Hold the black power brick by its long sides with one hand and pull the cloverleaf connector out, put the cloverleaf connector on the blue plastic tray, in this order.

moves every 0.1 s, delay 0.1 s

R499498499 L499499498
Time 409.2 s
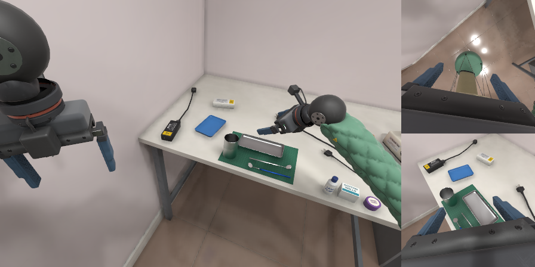C540 R560616405459566563575485565110e654640286 L445573310500600500595500530110e362448245

R499496499 L499496498
R500489498e499491502 L499490499e501492505
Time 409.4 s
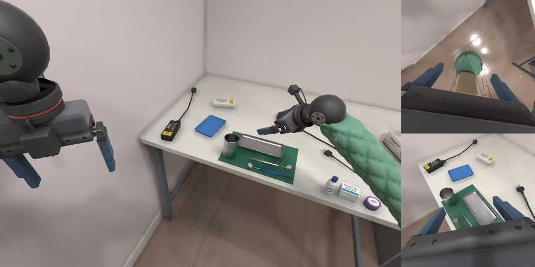C540 R560616405459566563575485565110e654640286 L445573310500600500595500530110e362448245

R500481498e499483501 L499482499e501483506
R499475498e499478503 L500476498e500479505
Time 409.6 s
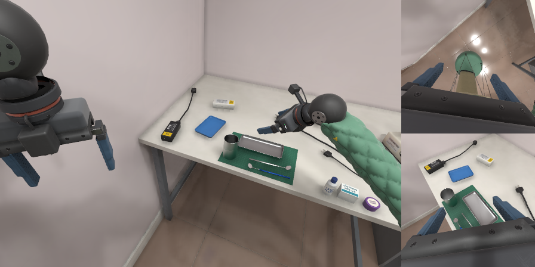C540 R560616405459566563575485565110e654641286 L445572310500600500595500530110e362449244

R499473499e499478505 L500474498e499481503
R499475499e499478505 L499476498e499481504
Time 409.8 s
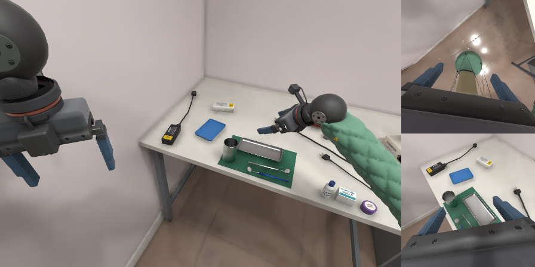C540 R560615405459566563575485565110e654641286 L445572310500600500595500530110e361449244

R500477499e499479503 L499478499e500480505
R500479499e499480502 L499479499e501481506
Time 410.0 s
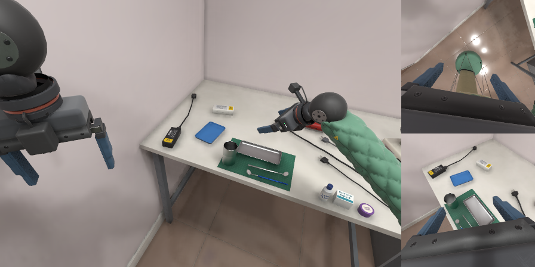C540 R560615405459566563575485565110e654640287 L445571310500600500595500530110e361448244

R499480499e499481501 L500481498e502481507
R499485498e498483499 L500486498e503481510
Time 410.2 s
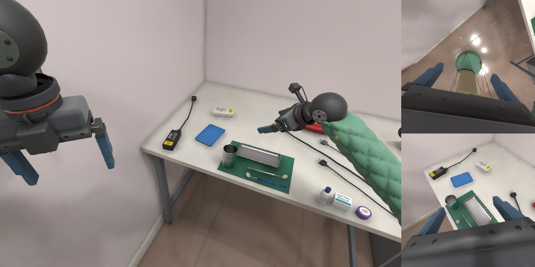C540 R560615405459566563575485565110e654641287 L445571310500600500595500530110e361449244

Le503490509
hold
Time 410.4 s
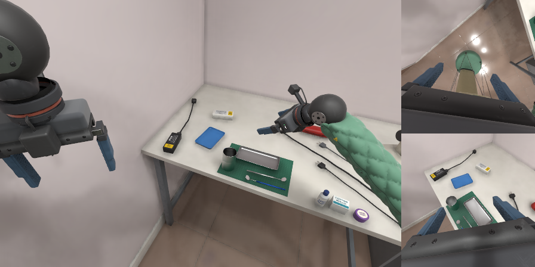C540 R560616405459566563575485565110e654641286 L445573310500600500595500530110e362448245

hold
hold
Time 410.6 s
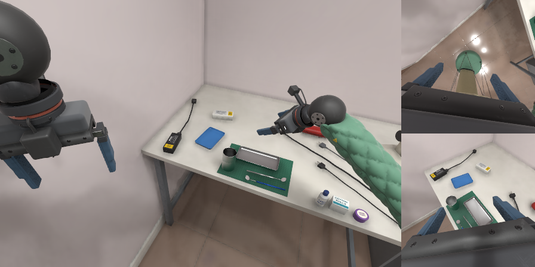C540 R560617405459566563575485565110e654640286 L445573310500600500595500530110e362447245

hold
L520505507499503507500e518503547
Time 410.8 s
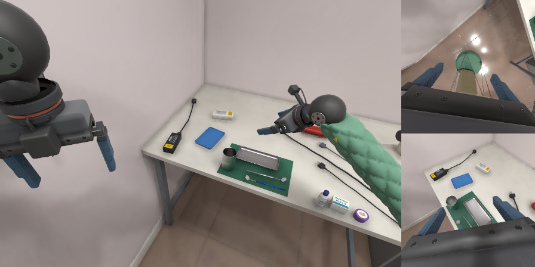C540 R560616405459566563575485565110e654640286 L445573310500600500595500530110e362448245

L541512516498506515500e537509589
L550517528498507516500e552512597
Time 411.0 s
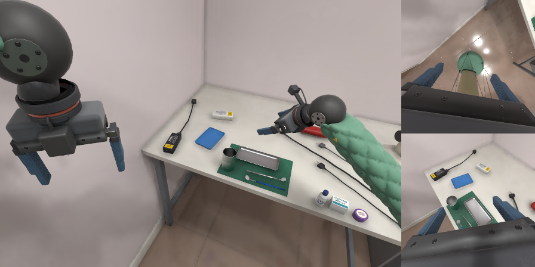C540 R561616405459566563575485565110e655640287 L451575313492600499596508527110e365448253

R501500502 L545519538499507512500e559509577
L540520544501508509500e563507563
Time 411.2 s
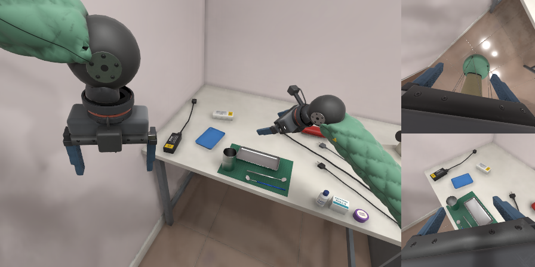C540 R560617405459567562575485565110e654640286 L461579319481598498596519521110e376450273

R499495495 L535522551503508506500e559513557
L531523557505508503500e551520553
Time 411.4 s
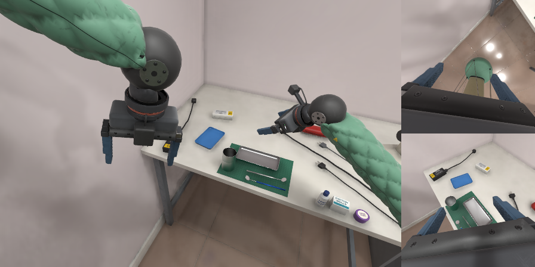C540 R560617404459567563575485565110e653640285 L471585332474596500595526515110e395452291

L526525563506507501500e542525549
L521526566506507500500e535529545
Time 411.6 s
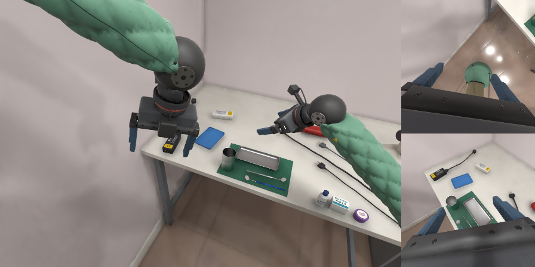C540 R559616404459566563575485565110e653640286 L477591346472596505596527511110e404457302

L519527569506507499500e530533542
L517526569507507498500e525534538
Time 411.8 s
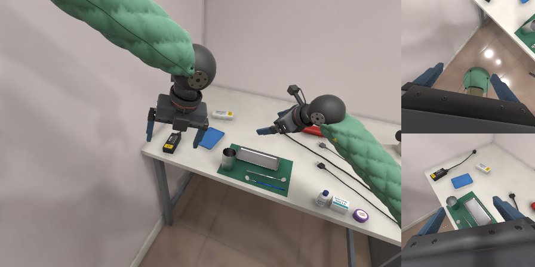C540 R559616404459566563575485565110e653640286 L481596357473596509596527507110e407460306

R500498498 L515526572508507498500e522537537
L513525571508507497500e518539534
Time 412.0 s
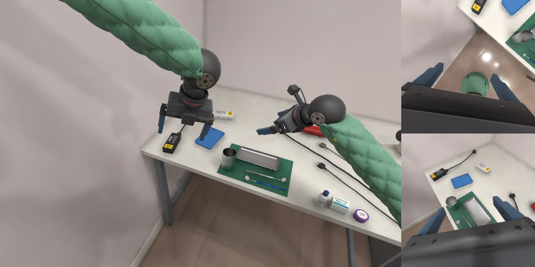C540 R560617404459567563575485565110e653640285 L486603377475595516597525503110e415471317

L510524570508507497500e516541532
L508524572508507497500e515544532
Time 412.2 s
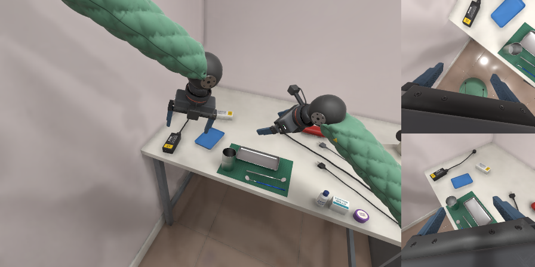C540 R559616404459566563575485565110e653640285 L488608388477595520597524500110e416474320

L506524573508507497500e514546531
L505524573508507496500e513549529
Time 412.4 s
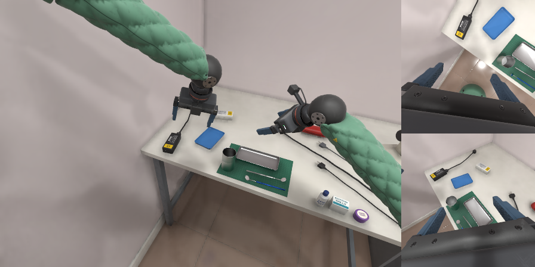C540 R559616404459566563575485565110e653640285 L490614404480595526598522496110e419483327

L504524573508507496500e513553528
L502523574508507497500e513557527
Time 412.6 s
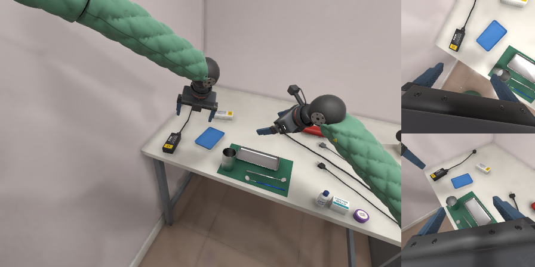C540 R559616404459567563575485565110e653640285 L492621424485593532598519491110e422497335

L500522572508507498500e515559525
L499522570507507498500e511566523
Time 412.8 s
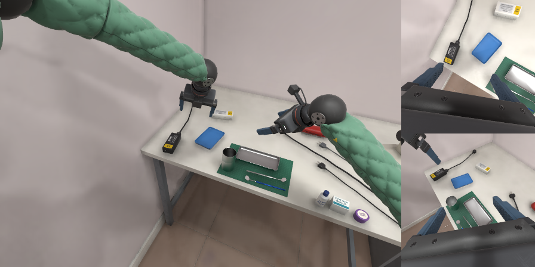C540 R559616404459567563575485565110e653640285 L493625436487592536598518488110e424503337

L499518560506506498500e503573521
L496514549506504499500e499573517
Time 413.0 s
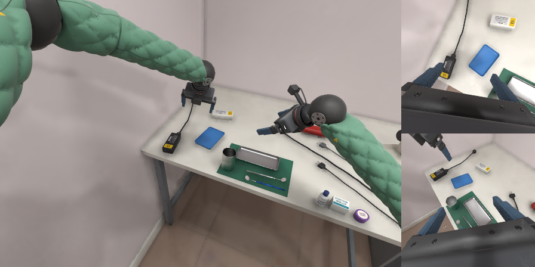C540 R559616403459567563575485565110e653640285 L494630450490591540597517484110e426515342

L493511535505503500500e499562511
L494505521e502545506
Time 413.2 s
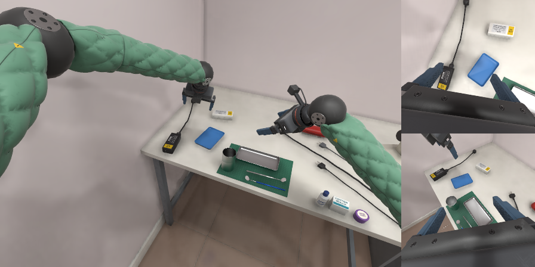C540 R559616403459567563575485565110e653640284 L494634460492590543597517482110e424529345

L495500509502501500500
hold
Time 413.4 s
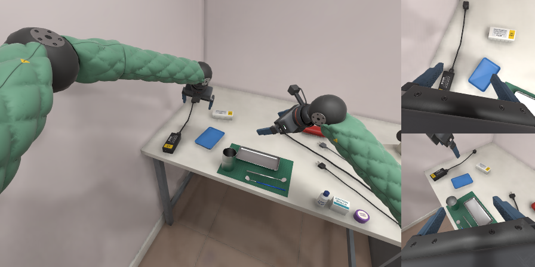C540 R559616403459566563575485565110e653640284 L493635464493589544597518481110e423538346

L498497499
hold
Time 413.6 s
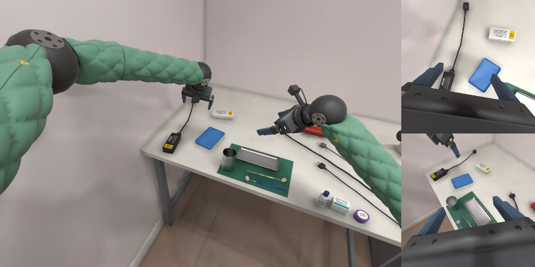C540 R559616403459566563575485565110e653640284 L493635464493589545596518481110e423538346

hold
hold
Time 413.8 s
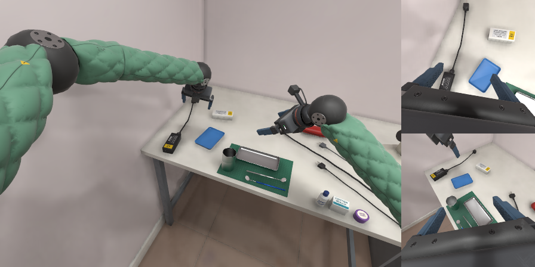C540 R559616403459566563575485565110e653640284 L493635464493589545596518481110e423538346

L498497499
L498496498
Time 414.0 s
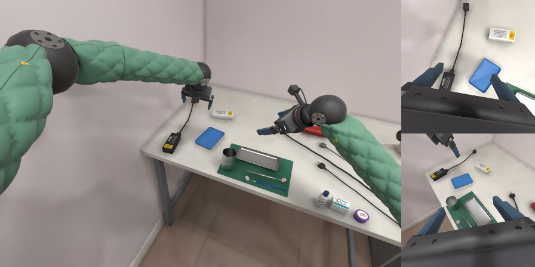C540 R559616403459566563575485565110e653640284 L493635464493589545596518481110e423538346

hold
hold
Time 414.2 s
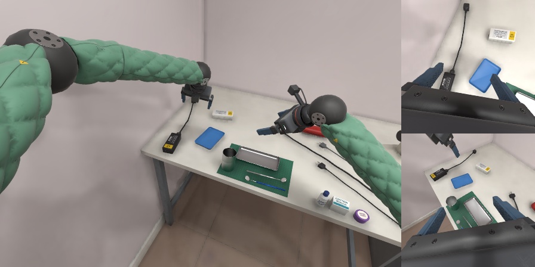C540 R559616403459566563575485565110e653640284 L492635464493589545596518481110e423538346

hold
hold
Le500527503
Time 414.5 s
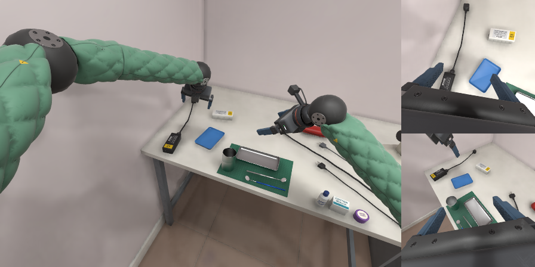C540 R559616403459566563575485565110e653640284 L492635464493589545596518481110e423538346

L500498498e492541502
Le491547501
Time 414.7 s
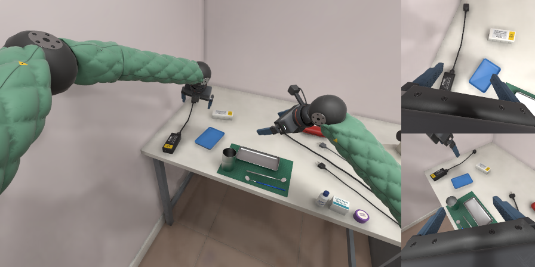C540 R559616403459566563575485565110e653640284 L493635464493589545596518480110e421540346

Re499500503 Le495547501
Le499545500
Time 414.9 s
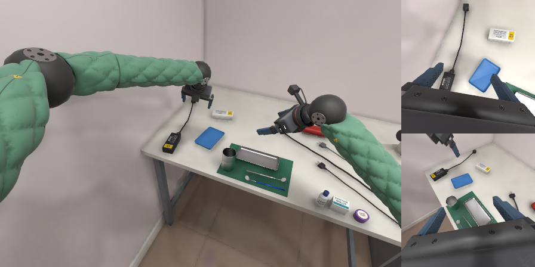C540 R559616403459566563575485565110e653640285 L493634464493589545596518480110e417548346

Le502547499
Le503547497
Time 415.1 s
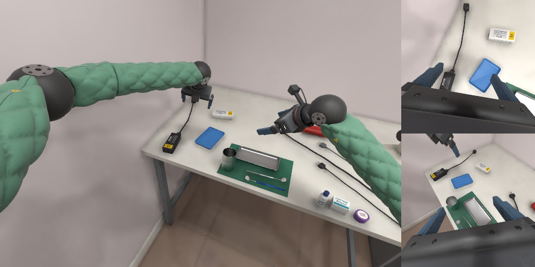C540 R559616403459566563575485565110e653640284 L493635464493589545596518481110e415556346

Le507546497
Le510545496
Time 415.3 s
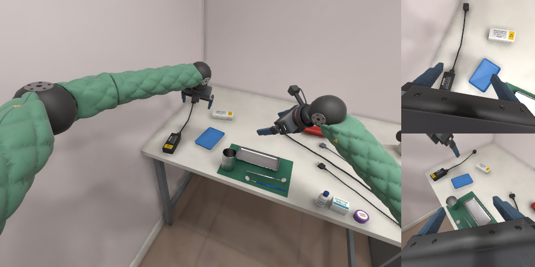C540 R560616403459566563575485565110e653640284 L493635464493589545596518481110e413565345

Le513541495
Le517542495
